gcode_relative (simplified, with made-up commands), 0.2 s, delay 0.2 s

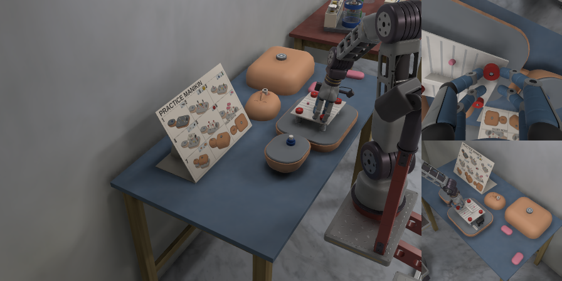R 623 -232 120, 19 6 -98, -35 94 -1, 26, tips 18 -21 147, 18 21 148, -18 18 146, -18 -18 147. Base. Camera 129 1196 1108, 47 -65 -60, -83 -55 -5

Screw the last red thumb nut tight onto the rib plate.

G91 G1 X-0.3 Y-5.3 Z-0.3 A0.1 B0.0 C-18.8 S7.8
M100 (thumb) -0.1 12.7 -6.3
M100 (index) 0.0 -16.6 -9.9
M100 (middle) 0.0 -17.0 -9.1
M100 (ring) 0.0 17.1 -9.1
